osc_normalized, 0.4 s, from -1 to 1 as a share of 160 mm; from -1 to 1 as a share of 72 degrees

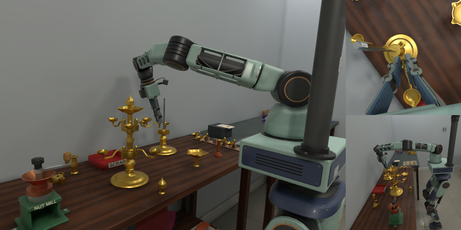R 636 -36 176, -10 -31 -94, -92 38 -2, 11. Base. Camera -216 786 413, 67 -72 -18, -73 -68 3

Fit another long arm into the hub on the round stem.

[0.048, -0.037, -0.011, 0.000, 0.000, 0.003, 1.00, 0.000, 0.000, 0.000]
